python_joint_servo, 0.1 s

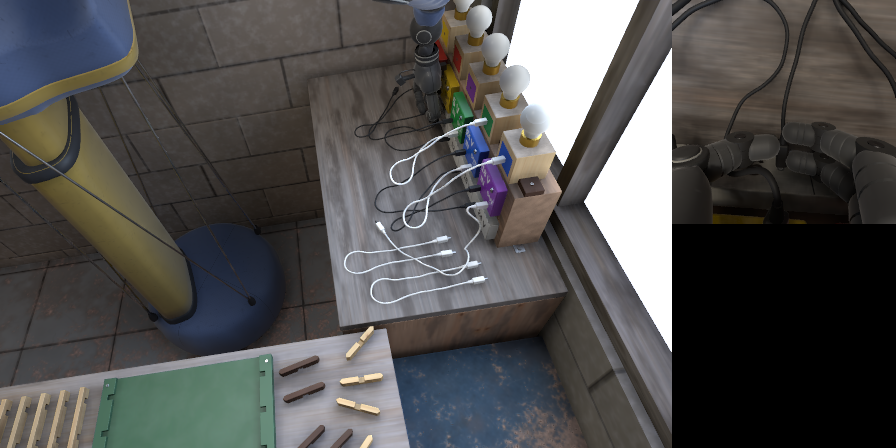R joints 80 27 -117 81 -56 -9 67, 824 -184 816, 9 -2 -100, 22 98 0, 4, tips 0 -16 159, 15 8 160, -15 13 161. Torso joints 906. Camera 297 -1047 1683, 14 57 -81, 93 -36 -10
arm.servo_j([1.395, 0.476, -2.035, 1.411, -0.978, -0.164, 1.169])
arm.gripper.move(0.004)
arm.move_thumb(0.000, -0.016, 0.159)
arm.move_index(0.015, 0.008, 0.160)
arm.move_middle(-0.015, 0.013, 0.161)
torso.move(0.906)

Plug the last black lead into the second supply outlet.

arm.servo_j([1.394, 0.471, -2.032, 1.387, -0.976, -0.152, 1.154])
arm.gripper.move(0.000)
arm.move_thumb(0.000, 0.003, 0.147)
arm.move_index(0.015, -0.007, 0.151)
arm.move_middle(-0.015, -0.003, 0.152)
